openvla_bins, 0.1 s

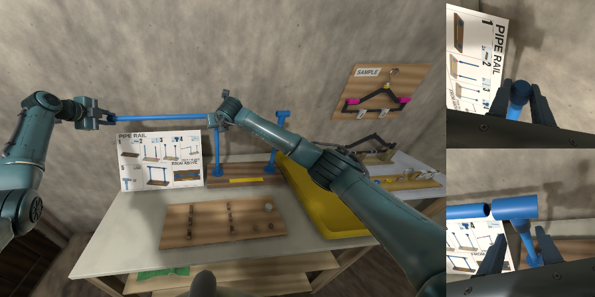R -26 -101 640, -22 6 97, 96 -15 23, 44. L -467 -124 622, 18 -1 98, -4 -100 0, 28. Base. Head -6 34. Camera 1443, 0 -83 -56

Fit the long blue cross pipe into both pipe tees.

128 132 135 133 119 125 103 128 128 128 128 128 128 0 128 128 128 128 128
